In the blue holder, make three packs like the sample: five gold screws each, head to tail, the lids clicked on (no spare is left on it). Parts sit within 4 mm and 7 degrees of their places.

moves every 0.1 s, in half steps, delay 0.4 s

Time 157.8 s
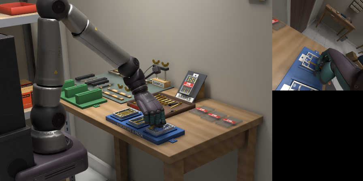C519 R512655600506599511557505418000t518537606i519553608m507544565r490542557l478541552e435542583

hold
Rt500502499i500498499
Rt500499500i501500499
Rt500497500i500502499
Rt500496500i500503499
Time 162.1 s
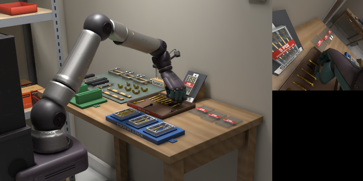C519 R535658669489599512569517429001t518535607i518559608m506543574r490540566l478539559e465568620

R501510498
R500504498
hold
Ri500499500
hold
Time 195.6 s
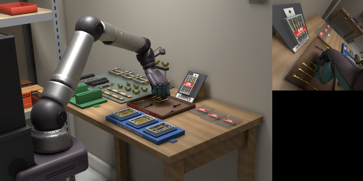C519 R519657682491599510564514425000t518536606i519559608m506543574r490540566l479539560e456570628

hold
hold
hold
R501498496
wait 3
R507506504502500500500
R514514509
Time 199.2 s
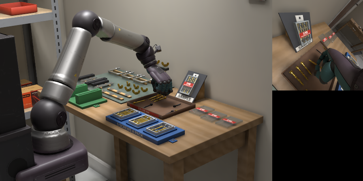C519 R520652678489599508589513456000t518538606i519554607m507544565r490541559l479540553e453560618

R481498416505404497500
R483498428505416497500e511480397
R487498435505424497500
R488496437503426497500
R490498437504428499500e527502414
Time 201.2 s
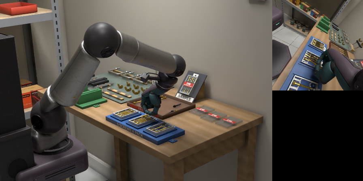C519 R507652617493599490441504580000t518539606i519554607m507545565r490541558l478541552e476563543

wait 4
R496500501
hold
hold
hold
R491504506500494500500
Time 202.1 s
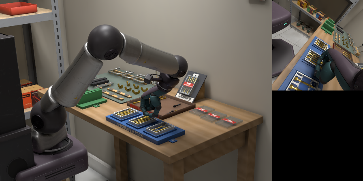C519 R507652616493599488438505578000t518539606i519554607m507545565r490541558l478541552e477564543

R484508512502490501500
R484512512502490501500
R489514507
R495512503
R498510500
hold
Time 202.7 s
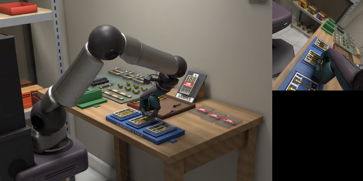C519 R505653617493599488435505576000t518539606i519554607m507545565r490541558l478541552e478565544

hold
hold
hold
Rt500502499i500498499
Rt500499500i500499500
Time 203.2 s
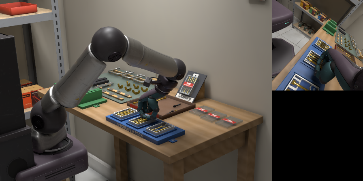C519 R505655618493599489434504575000t518539606i519554607m507545565r490541558l478541552e479566544

Rt500498500i500502500
Rt500497500i500503500
Rt500498500
Ri500502500m500499504r500500502l500500502
Rm500500506r500500504l501498503
Rm500499507r500499503l501499505
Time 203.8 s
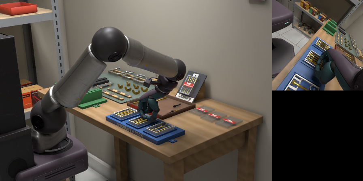C519 R505655618493599489434504575000t518537606i519556607m507545565r490541558l478541552e479566544

R498496499m500500505r500500502l500500503
R498490499i500501501m500500503r500500502l500500503
R498482499r500500502
R498476500m500500501r500500502
R499472506500510498500r500500502l501500501
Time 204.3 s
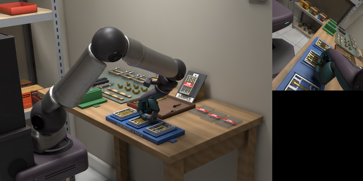C519 R505655618493599489434504575000t518536606i519558607m507543572r490541562l479540557e479566544

R502472518500526498500r500500502l501500501
R507478537499552496500
R511486557499578496500l500500501
R513492575499598496500
R515496585499608496500
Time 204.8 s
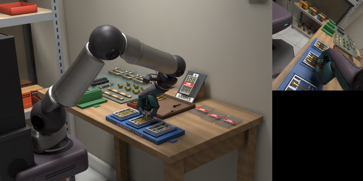C519 R505651619493599489438505578001t518536606i519559608m507544574r490541565l479539559e476563545

R517498591499612494500
R517498592497614495500
R516498589497608495500
R515496581497598495500
R513496573499588496500e444474597
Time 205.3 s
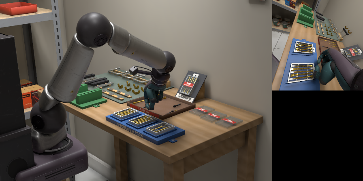C519 R508650633489599492497507600001t518536606i519559608m507544574r490541565l479539560e466554553

R513494567499582496500e455482588
R513494565499578496500e466492582
R512494563497574497500e470496585
R511496565497576497500e472502591
R512496569498582499500
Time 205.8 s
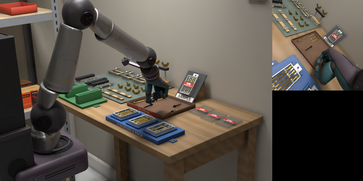C519 R511650650487599497560510579001t518536606i519559608m507544574r490541565l479539560e455546573

R513496573498590499500
R516496580496598499500
R516498587496606499500
R517502592494612501500
R515508591496614501500
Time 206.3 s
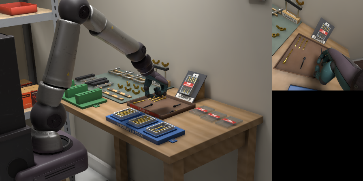C519 R514650663487599501593512535001t518536606i519559608m507544574r490541565l479539560e450547591

R513520581497614503500
R509532568497610505500
R506538546499596504500
R502536526499576504500e532580567
R500524510499548502500e523552536
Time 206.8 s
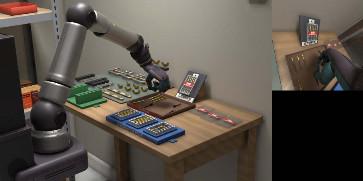C519 R518651682489599507591513461001t518536606i519559608m507544574r490541565l479539560e453560618

hold
R500504498500508500500
hold
hold
hold
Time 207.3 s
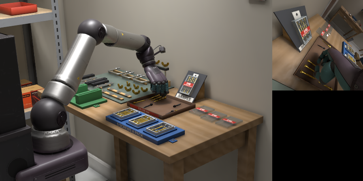C519 R518657688491599511561514422001t518536606i519559608m507544574r490541565l479539560e458574632

hold
hold
hold
R503498495
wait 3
R500498498
hold
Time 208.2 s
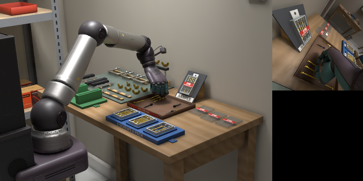C519 R519657688492599511560514422001t518536606i519559608m507544574r490541565l479539560e458574632

hold
R507506504
R512516509
R512522509
R508522506
R502520501
R500516498
hold
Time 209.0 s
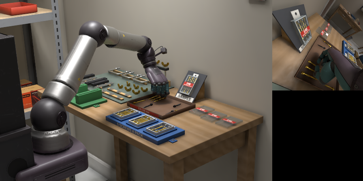C519 R520659689492599511560514422001t518536606i519559608m507544574r490541565l479539560e459577633

hold
hold
R500500498i499500500
hold
hold
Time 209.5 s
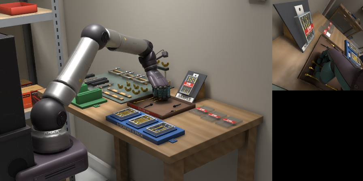C519 R520662690492599511560514422001t518536606i519559608m507544574r490541565l479539560e460578634

hold
hold
hold
hold
Rt500504500i501495500
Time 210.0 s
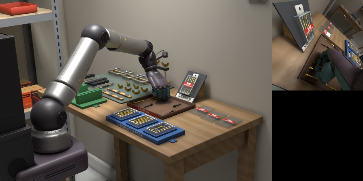C519 R521662690492599511560514422000t518536606i518558608m507544574r490541565l479539560e460578634

hold
R500500498i501495500
R500500498t500503501i500496500
R500496498t500500499i500498499l500500499
R500490498t500503497i500497497m500500497r500500497l500500497
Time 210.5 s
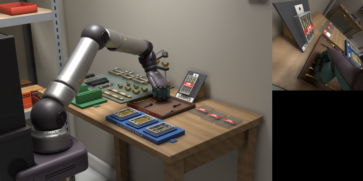C519 R520663690492599511560514422000t518537606i519556608m507544574r490541565l479539560e460578634

R500482498l501500497
R500474498t501505498i501496498m500500497r500500497
R498464492m500500497r500500497l501501498
R498450482t500504498m500500497l501500498
R496442458500500498500m500500497r500500497l500500498
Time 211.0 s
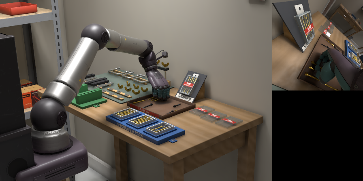C519 R520662690492599511560514422000t518538606i519554607m507544572r490541564l478539558e460578634

R493444424499500496500m500500497r500501497l500500498
R490456394
R487474374499500496500m500501498l500501498
R487486365499500496500
R487496363499500494500
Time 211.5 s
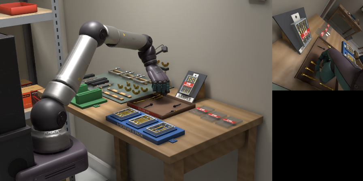C519 R520654686492599511561514422000t518538606i519554608m507544568r490541560l479540555e457571629

R487498361
R487498361499500494500
R487498361
R487498363497500497500
R487500363497500497500
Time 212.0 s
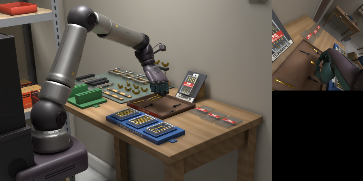C519 R518649661496599511561511422000t518538606i519554608m507545565r490542558l478541552e449555613

R487500363497500495500
R487500363499500494500
R485500366
R487506382499500496500
R489514406
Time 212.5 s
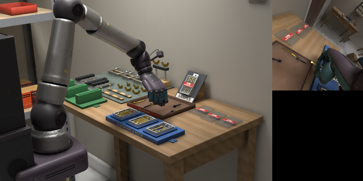C519 R515649634499600510561509422000t518538606i519554608m507545565r490542558l478541552e441547597

R494518438
R496514466500500498500
hold
hold
hold
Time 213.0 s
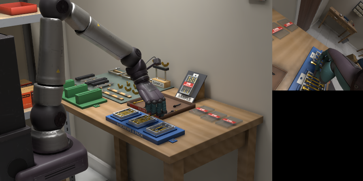C519 R513651610501600509562506422000t518538606i519554608m507545565r490542558l478541552e435543586

hold
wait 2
R508504492498500500500
R515508486
R517512486
R510514491
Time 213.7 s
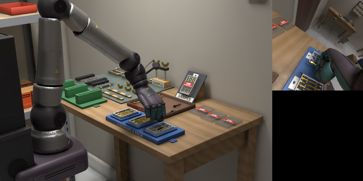C519 R513652607502600509562506422000t518538606i519554608m507545565r490542558l478541552e435543585

R503512495
R500510498
hold
R500502498
hold
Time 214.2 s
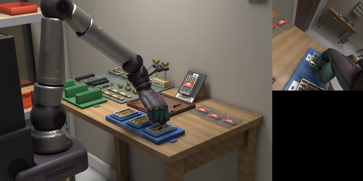C519 R515654606502600508562505422000t518538606i519554608m507545565r490542558l478541552e437543587

hold
Rt500502499i500498500
Rt500499500i500499500
Rt500498500i500502500
Rt500496500i500504499
Rt500497500
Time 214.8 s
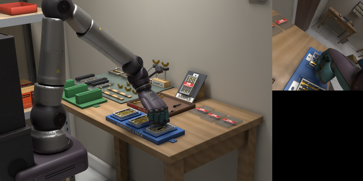C519 R515655605502600508562505422000t518538606i519554608m507545565r490542558l478541552e438544588

Rt500499500i499503500m500499504r500499502l500499502
Ri499502500m500499505r500499504l501498503
Rm500500506l501499505
R500496498m500500502
R500490498m499500502r500500502l500500503
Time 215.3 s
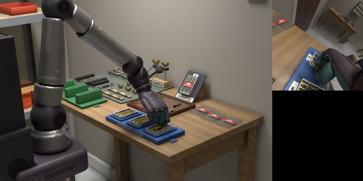C519 R515655605502600508562505422001t518535606i519557607m507545565r490542558l478541552e438544588

R500484498m499500502r500500502
R500476498r500500502l500500502
R498474511m500500502r500500502
R500472535m500500502r500500502
R499478568502500501500
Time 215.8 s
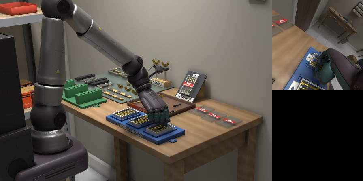C519 R515654605502600508562505422001t518535606i518559608m506544571r490541563l479539558e437543587

R500488598503500503500
R501494621501500506500e534518552
R500498633501498506500e541522562
R499500638503498505500
R499500638503498505500
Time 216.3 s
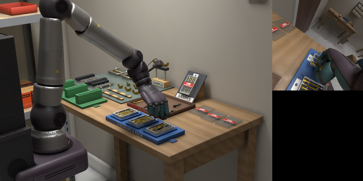C519 R515650612502600508562506422001t518535606i518559608m506543574r490540566l479539560e437544589

R499500638504500507500
R499500638504500507500
R499500638
R498500636503498505500
R499500638503498505500
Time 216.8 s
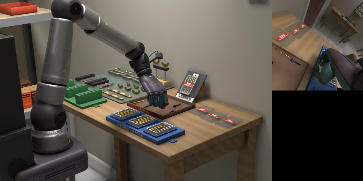C519 R515649639498600510562509422001t518535606i518559608m506543574r490540566l479539560e445549602

R499500638503498505500
R500506635503500505500
R499518630503500505500
R500532609503500505500
R500544578503498505500
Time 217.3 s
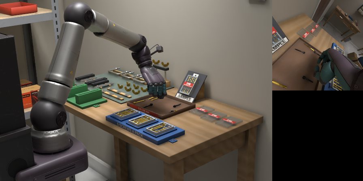C519 R515650668493599511562513423001t518535606i518559608m506543574r490540566l479539560e452560619

R500542543
R500528518
hold
R500502500502500500500
hold
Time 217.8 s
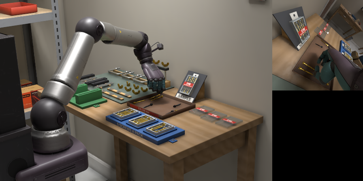C519 R515655691489599512562516423001t518535606i518559608m506543574r490540566l479539560e457574632

hold
hold
hold
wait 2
R501496498
hold
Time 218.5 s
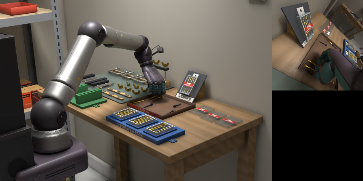C519 R515658693489599513562517423001t518535606i518559608m506543574r490540566l479539560e457575633

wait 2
R509506502500502500500
R514514507
R513520505
R509522502
R502518500
R500516498502500500500
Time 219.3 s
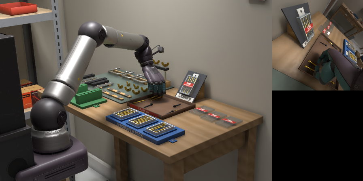C519 R516658693489599513561517423001t518535606i518559608m506543574r490540566l479539560e458577634

R500510498
hold
hold
hold
Ri500500501
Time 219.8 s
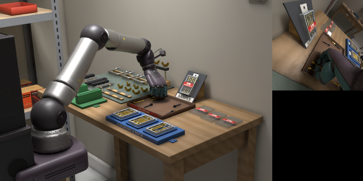C519 R517662694489599513561517423001t518535606i518559608m506543574r490540566l479539560e459579635

hold
Rt500504500i501496501
Ri501495500
hold
Rt500502500i500495500
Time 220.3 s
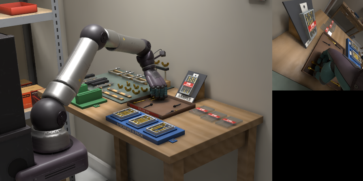C519 R517662694490599514561517423001t518535606i518558608m506544574r490540566l479539560e459579635

R500498498t500499499i500499499
R500492498t500502498i500497498m500500498r500500499l500500498
R500484498t500503497m500500497r500500497l501500497
R500476498t500504498i500497498m500500497
R499468494m500500497r500500497l501501497
